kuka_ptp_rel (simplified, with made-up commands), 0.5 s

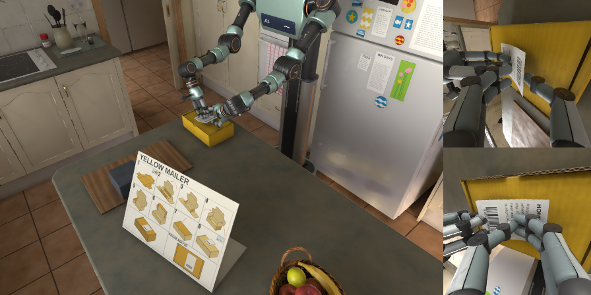R joints 44 -13 47 18 -86 99, 624 -2 88, 1 47 -88, -2 -88 -47, 0, tips 0 -7 144, 12 2 146, -12 2 146. L joints 44 0 41 51 -87 -96, 626 63 104, -1 -77 -64, 2 64 -77, 16, tips 0 17 145, 12 -16 146, -12 -16 147. Torso joints 878. Base. Camera 1363 1098 942, -47 -62 -63, -77 63 -4

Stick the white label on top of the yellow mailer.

R: PTP_REL {A1 1.06, A2 0.51, A3 -4.00, A4 0.63, A5 2.66, A6 -1.09}
R: SET_thumb({thumb_x 0.0, thumb_y 3.7, thumb_z -1.8})
R: SET_index({index_x 0.0, index_y -3.6, index_z -1.6})
R: SET_middle({middle_x 0.0, middle_y -3.0, middle_z -0.8})
L: PTP_REL {A1 0.71, A2 0.01, A3 -1.44, A4 0.03, A5 0.39, A6 -0.49}
L: SET_thumb({thumb_x 0.0, thumb_y 0.5, thumb_z 1.3})
